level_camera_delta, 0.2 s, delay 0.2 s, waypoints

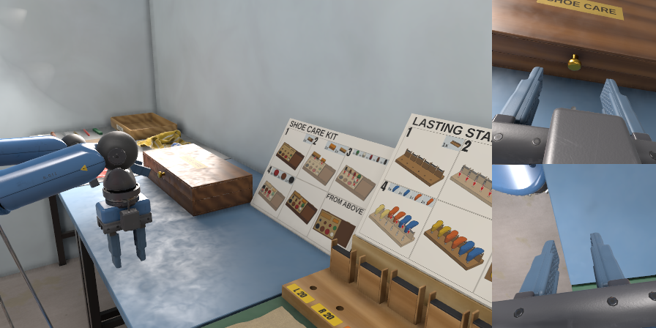R -240 448 767, 1 100 0, 84 -1 55, 39. L -340 442 1310, 76 46 47, 52 1 -85, 72. Base. Camera 548, 0 31 95, 100 0 0

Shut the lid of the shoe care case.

R500501500500500500500 L455467475494499514514 B500500500
